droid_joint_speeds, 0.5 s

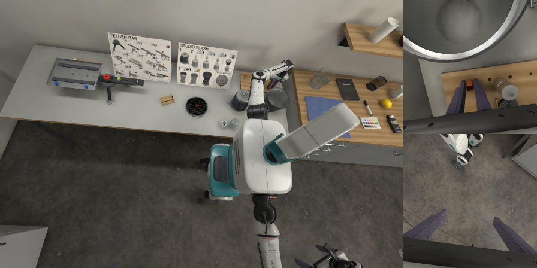R joints 121 90 -101 117 -81 108 -87, 328 -431 255, 0 0 -100, 90 43 0, 128. L joints 27 70 -18 49 70 -86 57, 360 705 30, 0 0 -100, -100 1 0, 20. Torso joints 388. Base. Camera -329 -208 1218, 10 35 -93, 99 4 12

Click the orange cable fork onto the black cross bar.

[0.00, 0.00, 0.00, 0.00, 0.00, 0.00, 0.00, 0.00, 0.04, 0.19, 0.08, 0.23, 0.07, -0.25, 0.03, 1.00, 0.000, 0.000, 0.000, 0.000]
